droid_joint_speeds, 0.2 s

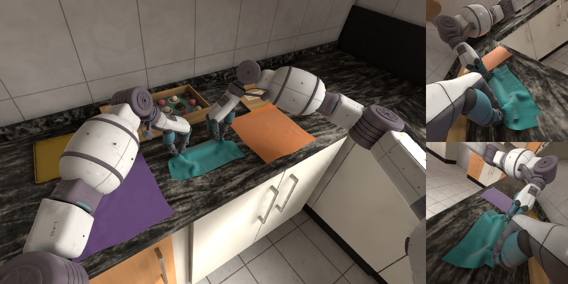R joints 121 32 -77 76 -66 76 128, 829 -49 46, -1 0 -100, -7 100 0, 0, tips 21 47 154, 25 66 155, 9 56 79. L joints 120 40 -76 82 111 -74 -47, 820 122 48, 0 0 -100, -6 100 0, 0, tips 21 -48 154, 24 -68 156, 9 -56 79. Torso joints 307. Base. Camera 266 327 662, 61 -38 -70, -47 -88 7

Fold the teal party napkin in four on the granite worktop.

[-0.06, -0.09, -0.02, -0.18, -0.02, -0.02, -0.13, 1.00, 0.000, 0.000, 0.000, 0.000, 0.000, 0.000, 0.000, 0.000, 0.000, -0.06, -0.06, -0.02, -0.15, -0.02, 0.03, -0.13, 1.00, 0.000, 0.000, 0.000, 0.000, 0.000, 0.000, 0.000, 0.000, 0.000, 0.001, 0.000, 0.000, 0.00]
